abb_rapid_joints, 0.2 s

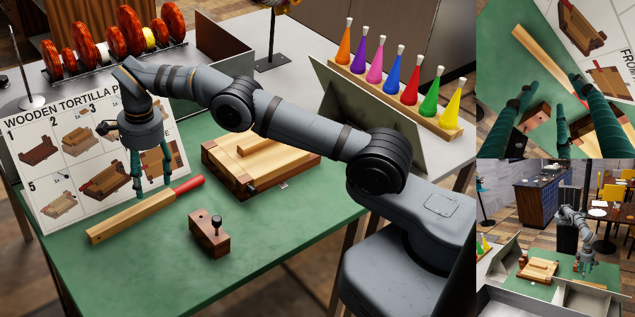R joints -14 -17 73 26 -30 97 87, 656 308 115, -1 -1 -100, 100 8 -1, 74. Torso joints 789. Base. Camera -218 677 993, 61 -45 -65, -58 -82 2
MoveAbsJ [-13.9,-17.4,73.4,26.1,-29.5,97.2,87.3], vmax, fine, tool0;
g_MoveTo 73.7;
Set_torso [788.9];
Set_base [0.0,0.0,0.0];

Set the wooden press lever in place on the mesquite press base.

MoveAbsJ [-13.0,-18.2,73.1,26.6,-29.3,96.9,87.4], vmax, fine, tool0;
Set_base [0.0,39.4,0.0];
